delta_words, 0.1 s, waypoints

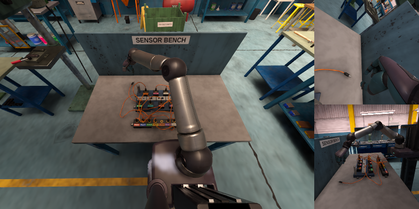R -215 583 697, 13 97 22, -85 0 52, 11, tips 15 28 124, 15 65 125, 6 43 74, -10 41 66, -22 39 60. Base. Head 0 57. Camera 763, 0 84 54, 100 0 0

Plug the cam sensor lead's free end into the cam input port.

R left 20 down 65 away 13 tipaway 17 ccw 4 tipright 10 open 1t501500501i499501500m500500500r500499499l500500500 B500500500 E501500
